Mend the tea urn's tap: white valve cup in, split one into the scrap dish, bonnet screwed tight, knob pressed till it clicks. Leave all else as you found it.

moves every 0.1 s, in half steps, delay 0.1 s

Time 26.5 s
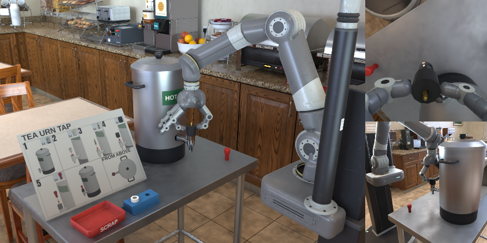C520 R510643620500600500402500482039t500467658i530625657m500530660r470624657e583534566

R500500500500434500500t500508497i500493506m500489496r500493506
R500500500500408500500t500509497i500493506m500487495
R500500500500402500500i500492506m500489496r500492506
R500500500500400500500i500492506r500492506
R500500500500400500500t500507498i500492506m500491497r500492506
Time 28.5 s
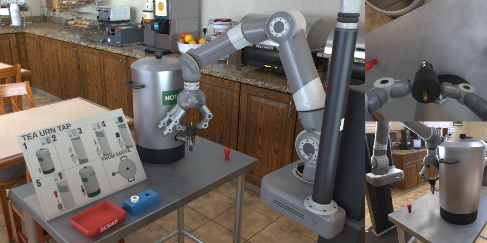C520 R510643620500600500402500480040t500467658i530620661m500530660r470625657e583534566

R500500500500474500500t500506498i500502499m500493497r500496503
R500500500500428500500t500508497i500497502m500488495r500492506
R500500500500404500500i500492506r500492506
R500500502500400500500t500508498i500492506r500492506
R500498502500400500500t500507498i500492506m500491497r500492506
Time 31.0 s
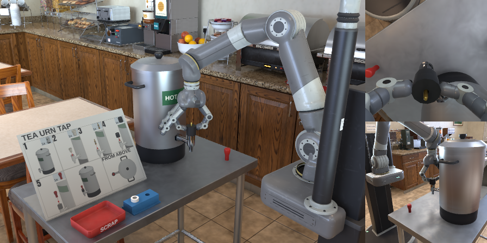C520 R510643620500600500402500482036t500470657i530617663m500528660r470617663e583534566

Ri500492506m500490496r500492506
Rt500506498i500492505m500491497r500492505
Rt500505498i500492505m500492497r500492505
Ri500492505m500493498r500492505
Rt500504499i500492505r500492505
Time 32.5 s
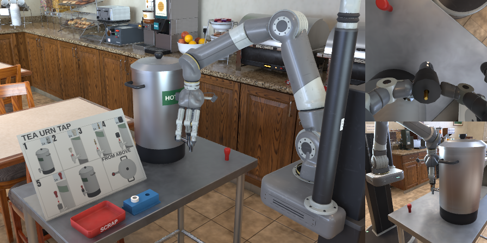C520 R510643620500600500497500400037t500469658i530595676m500530660r470595676e586534571

R500502500500444500500t500497500m500502500
R502502500500488500500t500496500m500503500
R500500500500540500500t500496501m500504501
R500498500500582500500t500496500i500502499m500503500r500502499
R500500500500598500500i500515492r500514493
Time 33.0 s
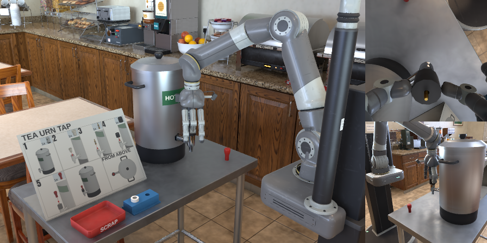C520 R510643620500600500490500400046t500465658i530597675m500534661r470595676e586534570

R500500500500600500500i500520489r500520489
R500500500500600500500i500516490
R500498500500600500500t500501500i500516488m500498500r500518487
R502500500500598500500t500504500m500495500
R500500500500598500500
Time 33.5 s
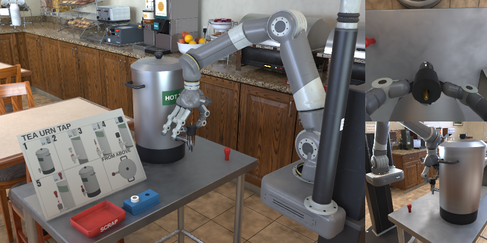C520 R510643620500600500413500451045t500464658i530622659m500533660r470622660e584534567

R500500500500572500500m500495500r500503497
R500500500500530500500m500499500
R502500500500480500500t500504499i500498502m500495498r500499501
R502500500500432500500t500507498i500493506m500491496r500493506
R500500500500406500500t500508497m500488495
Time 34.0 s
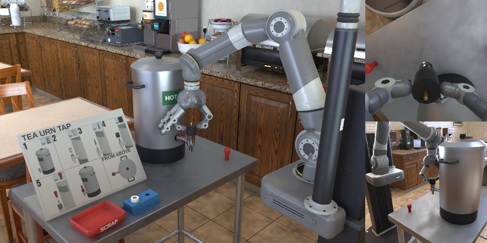C520 R510643620500600500409500459038t500469657i530622659m500529660r470623659e584534567

R500498500500400500500t500506498i500492506r500492506
R500498500500400500500t500506498i500492506r500492506
R500498500500400500500i500492506m500490496r500492506
R502498500500402500500t500504499i500497502m500494498r500497502
R502498500500402500500t500501500i500503498m500499500r500503498
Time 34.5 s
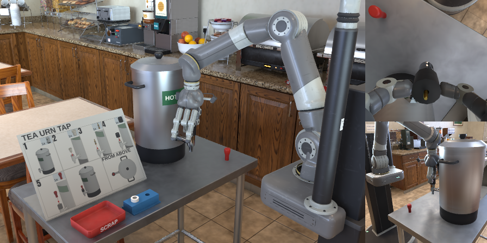C520 R510643620500600500481500402036t500469658i530611668m500529660r470611668e586534570

R502500500500414500500t500499500i500506496m500501500r500505496
R500500500500452500500t500497500m500502500
R502500500500498500500t500496500m500503500r500502498
R500500500500550500500t500496500m500503499
R500500500500586500500i500501499r500501499
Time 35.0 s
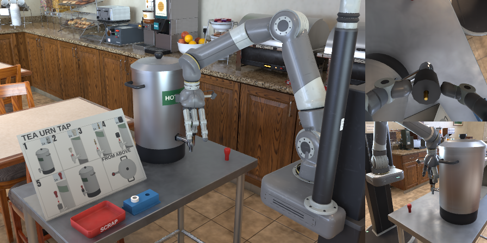C520 R510643620500600500505500400044t500466658i530617664m500533660r470616664e587534571

R500500500500598500500i500504496m500502500r500505497
R500500500500600500500i500505496r500506495
R500498500500600500500t500499500i500503497r500506495
R500498500500600500500t500502500i500508493m500497500r500505496
R500500500500598500500t500503500m500495500
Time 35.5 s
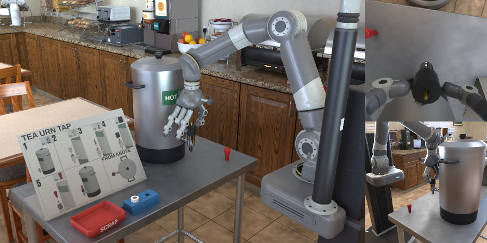C520 R510642620500600500421500439046t500464658i530617663m500534660r470623658e584534568

R500500500500596500500
R500500500500564500500m500499500
Rt500504499i500502498m500497499r500499501
R502500500500470500500t500507498i500499501m500492497r500496504
R502500500500424500500t500509497i500495504m500487495r500492507
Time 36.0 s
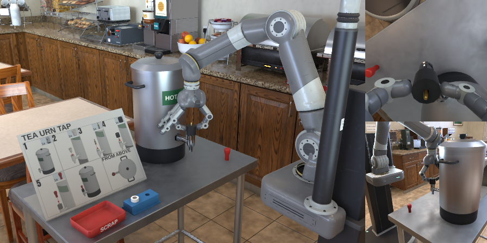C520 R510643620500600500404500472038t500468657i530621661m500530660r470624658e583534567

R500500500500402500500i500492506r500491507
R500500500500400500500t500508497i500491506m500487495r500492507
R500498500500400500500t500507498i500492506m500488496r500492506
R500498500500400500500i500492505m500489496r500492505
R500500500500402500500t500503499i500498501m500494498r500498502
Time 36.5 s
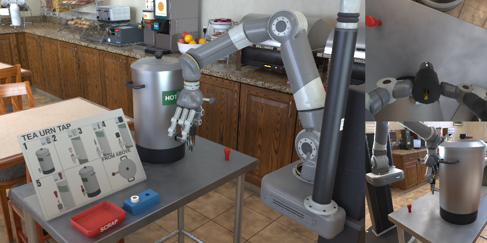C520 R510643620500600500467500406036t500470657i530610669m500529660r470611668e586534570

R502500500500402502500t500500499i500504497m500499500r500504497
R502500500500420500500t500498500i500506496m500501500
R502500500500460500500t500497500m500502500
R500500500500510500500t500497500m500504500
R500500500500560500500t500497500
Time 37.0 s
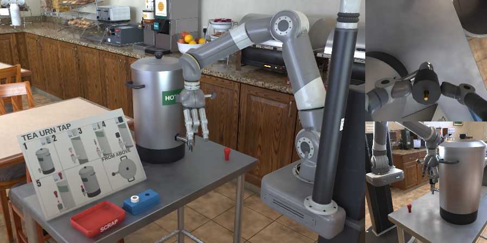C520 R511642620500600500516500401042t500467657i530613667m500532660r470615665e587534571

R498500500500590500500i500501499r500501499
R500500500500598500500t500498500i500506495r500505496
R500498500500598500500i500509493r500507494
R500498500500600500500i500509493r500507494
R500500500500600500500t500503501i500507494m500495500r500506495
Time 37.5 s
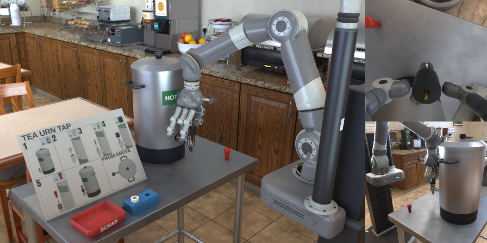C520 R510642620500600500432500427046t500464657i530621660m500534660r470621660e585534568

R502500500500598500500
R502500500500592500500m500495500
R500500500500556500500t500503499m500499499
R500500502500512500500t500505498i500496504m500494497r500497503
R500500502500460500500t500507497i500493506m500490495r500493506
